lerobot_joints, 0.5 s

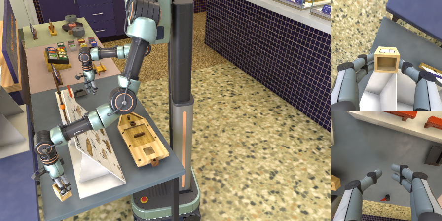R joints -7 -2 99 -2 -91 58, 378 -227 119, 0 0 -100, 52 -85 0, 19, tips 0 -19 145, 12 17 147, -12 18 147. L joints 18 25 58 24 -79 114, 479 461 105, -1 1 -100, 60 -80 -2, 45, tips 0 31 145, 12 -31 146, -12 -31 146. Torso joints 928. Base. Camera 160 1269 1024, -12 -80 -59, -99 16 -2
{"right_j1.pos": -7.2, "right_j2.pos": -1.8, "right_j3.pos": 98.7, "right_j4.pos": -1.8, "right_j5.pos": -91.3, "right_j6.pos": 58.4, "right_grip.pos": 15, "right_thumb_x.pos": 0.0, "right_thumb_y.pos": -18.7, "right_thumb_z.pos": 145.4, "right_index_x.pos": 11.5, "right_index_y.pos": 17.5, "right_index_z.pos": 146.7, "right_middle_x.pos": -11.5, "right_middle_y.pos": 17.9, "right_middle_z.pos": 146.8, "left_j1.pos": 17.6, "left_j2.pos": 25.3, "left_j3.pos": 58.0, "left_j4.pos": 23.6, "left_j5.pos": -78.7, "left_j6.pos": 113.8, "left_grip.pos": 36, "left_thumb_x.pos": 0.0, "left_thumb_y.pos": 31.2, "left_thumb_z.pos": 144.9, "left_index_x.pos": 11.5, "left_index_y.pos": -31.4, "left_index_z.pos": 146.0, "left_middle_x.pos": -11.5, "left_middle_y.pos": -31.4, "left_middle_z.pos": 146.0, "t1.pos": 927.9, "forward.pos": 0.0, "left.pos": 0.0, "turn_left.pos": 0.0}

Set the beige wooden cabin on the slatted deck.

{"right_j1.pos": -7.2, "right_j2.pos": -1.8, "right_j3.pos": 98.7, "right_j4.pos": -1.7, "right_j5.pos": -91.3, "right_j6.pos": 58.4, "right_grip.pos": 16, "right_thumb_x.pos": 0.0, "right_thumb_y.pos": -18.7, "right_thumb_z.pos": 145.3, "right_index_x.pos": 11.5, "right_index_y.pos": 17.8, "right_index_z.pos": 146.8, "right_middle_x.pos": -11.5, "right_middle_y.pos": 17.6, "right_middle_z.pos": 146.9, "left_j1.pos": -1.5, "left_j2.pos": 40.5, "left_j3.pos": 73.7, "left_j4.pos": 41.0, "left_j5.pos": -76.3, "left_j6.pos": 111.9, "left_grip.pos": 24, "left_thumb_x.pos": 0.0, "left_thumb_y.pos": 6.6, "left_thumb_z.pos": 136.9, "left_index_x.pos": 11.5, "left_index_y.pos": -11.5, "left_index_z.pos": 141.0, "left_middle_x.pos": -11.5, "left_middle_y.pos": -11.5, "left_middle_z.pos": 141.0, "t1.pos": 928.0, "forward.pos": -0.1, "left.pos": -0.1, "turn_left.pos": 0.0}
